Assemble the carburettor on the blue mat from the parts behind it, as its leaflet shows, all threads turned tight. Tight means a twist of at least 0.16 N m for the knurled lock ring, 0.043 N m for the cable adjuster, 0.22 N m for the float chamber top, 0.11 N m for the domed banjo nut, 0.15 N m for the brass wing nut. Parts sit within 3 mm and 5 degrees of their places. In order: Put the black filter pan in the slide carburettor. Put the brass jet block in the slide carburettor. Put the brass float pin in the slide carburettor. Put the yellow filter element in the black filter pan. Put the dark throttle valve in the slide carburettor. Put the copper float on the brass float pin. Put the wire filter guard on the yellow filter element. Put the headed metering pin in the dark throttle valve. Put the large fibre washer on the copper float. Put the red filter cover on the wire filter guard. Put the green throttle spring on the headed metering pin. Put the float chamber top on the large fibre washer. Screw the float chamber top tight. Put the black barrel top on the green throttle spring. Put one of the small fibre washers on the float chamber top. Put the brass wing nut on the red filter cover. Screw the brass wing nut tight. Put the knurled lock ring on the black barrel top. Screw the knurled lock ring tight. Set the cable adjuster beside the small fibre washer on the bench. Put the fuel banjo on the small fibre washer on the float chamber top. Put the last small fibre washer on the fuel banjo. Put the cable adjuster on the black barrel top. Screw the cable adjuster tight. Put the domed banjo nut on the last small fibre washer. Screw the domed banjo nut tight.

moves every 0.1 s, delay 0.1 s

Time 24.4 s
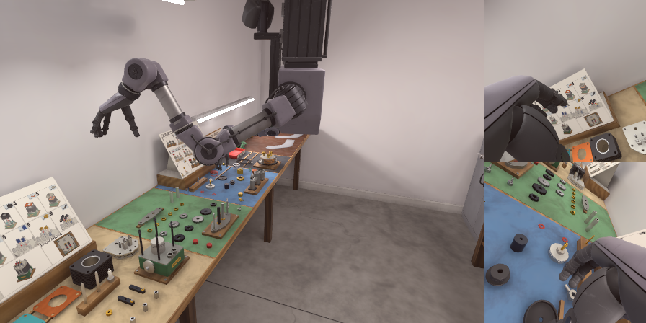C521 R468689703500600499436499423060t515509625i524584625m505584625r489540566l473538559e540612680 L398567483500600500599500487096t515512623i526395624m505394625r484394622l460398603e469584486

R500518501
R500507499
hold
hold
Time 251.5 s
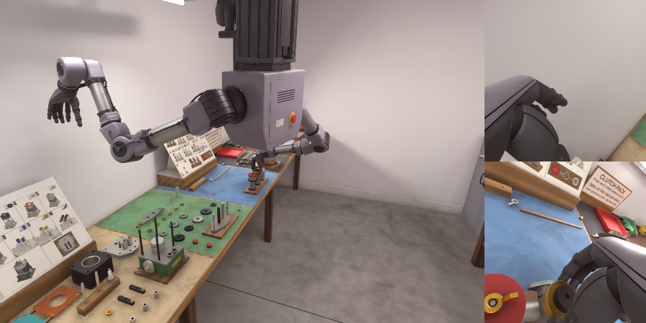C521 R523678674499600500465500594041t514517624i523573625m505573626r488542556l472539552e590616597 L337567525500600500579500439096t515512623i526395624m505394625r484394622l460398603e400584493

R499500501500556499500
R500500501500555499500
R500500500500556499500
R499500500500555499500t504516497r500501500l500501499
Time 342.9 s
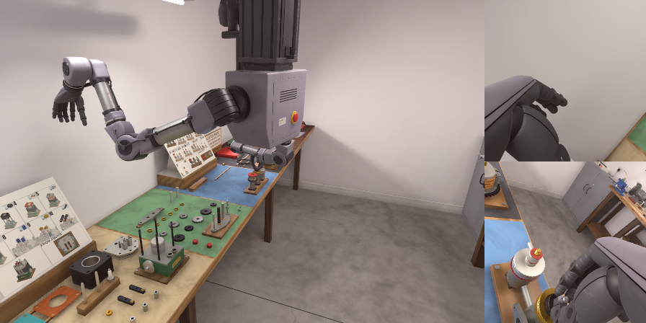C521 R523672675500600501596500527011t514530624i521556625m505557625r488542556l472539552e551628604 L340567529500600500580500440096t515512623i526395624m505394625r484394622l460398603e403583497

R499501500499465500500t500496500i501511500m500510500r500499505l500499504
R500501499500450500500t500498500r500499506l500499505
R501500499500446500500t501501500i500504500m500504500r500500506l500499505
R500499500500444500500t501502500r500499505l500499504
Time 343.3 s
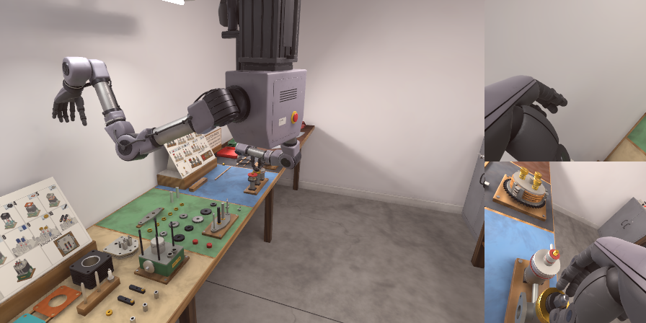C521 R523672674500600500562500578024t515527625i522566625m505566625r489541562l473538557e565629596 L340567529500600500580500440096t515512623i526395624m505394625r484394622l460398603e403583497

R499499500500444501500m500499500r500499504
R499500499500445501500
R500500499500445501500t500501500
R500499499500446501500r500500501
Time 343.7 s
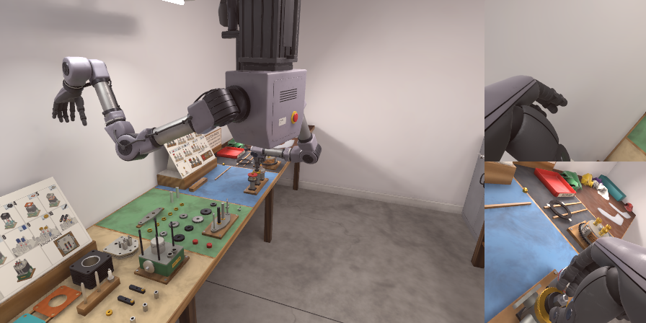C521 R523672674501600500486500599022t515528624i522565625m505565625r489540565l473538559e590618599 L340567529500600500580500440096t515512623i526395624m505394625r484394622l460398603e403583497

R500499499500445501500
R500500499499448502500
R500499500499453502500
R500499501499456501500
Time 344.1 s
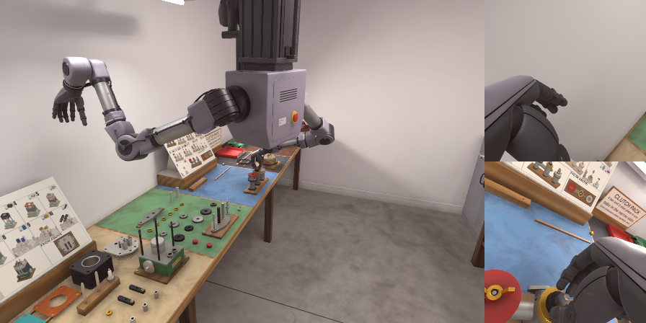C521 R523672674501600500421500561021t515529624i522565625m505565625r489540566l473538559e605597615 L340567529500600500580500440096t515512623i526395624m505394625r484394622l460398603e403583497

R500500501499459500500
R500499500500461500500
R501499501500461501500
R501499500499459500500
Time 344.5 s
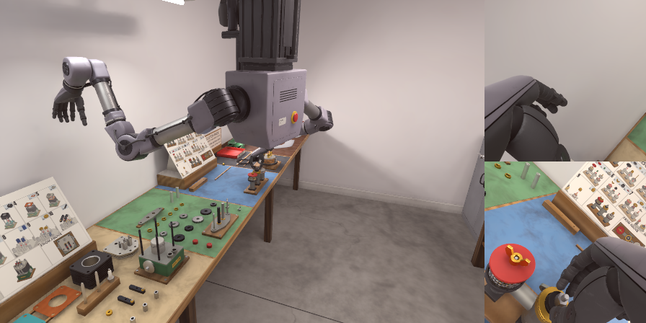C521 R523672674501600501400501506021t515529624i522565625m505565625r489540566l473538559e603587628 L340567529500600500580500440096t515512623i526395624m505394625r484394622l460398603e403583497

R499498500499457500500
R499498499499452501500
R499499499498448500500
R499499499498446500500
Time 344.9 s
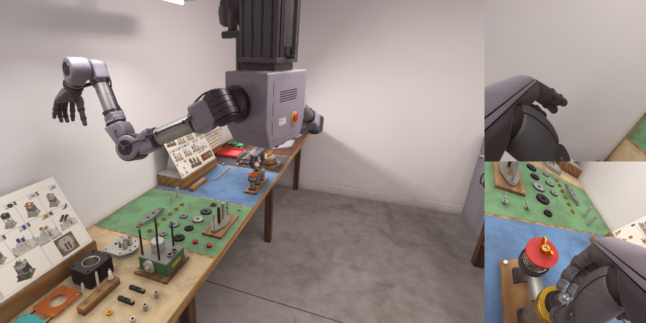C521 R523672674500600501418501442021t515529624i522565625m505565625r489540566l473538559e589598631 L340567529500600500580500440096t515512623i526395624m505394625r484394622l460398603e403584497

R499499499499445500500t500501500
R500499499499461499500t500504500i500496500m500496500
Rt500505500i500495500m500495500
R501500500499499499500t500505500i500495500m500495500
